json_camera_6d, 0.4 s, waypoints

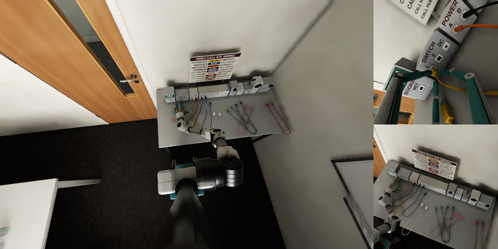R -81 -219 1332, -12 -81 58, 3 58 82, 25, tips 0 -19 200, 16 9 200, -16 10 199. Base. Camera 1203, 0 -36 -93
{"arm": {"position": [-0.081, -0.219, 1.332], "rotation": [0.992, -0.115, 0.042, 0.032, 0.577, 0.816], "gripper": 0.025, "thumb": [0.000, -0.019, 0.200], "index": [0.016, 0.009, 0.200], "middle": [-0.016, 0.010, 0.199]}, "base": [0.000, 0.000, 0.000]}

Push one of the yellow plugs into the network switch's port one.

{"arm": {"position": [-0.080, -0.218, 1.332], "rotation": [0.993, -0.115, 0.039, 0.034, 0.572, 0.819], "gripper": 0.015, "thumb": [0.000, -0.014, 0.200], "index": [0.010, 0.005, 0.200], "middle": [-0.010, 0.006, 0.199]}, "base": [0.000, 0.000, 0.000]}
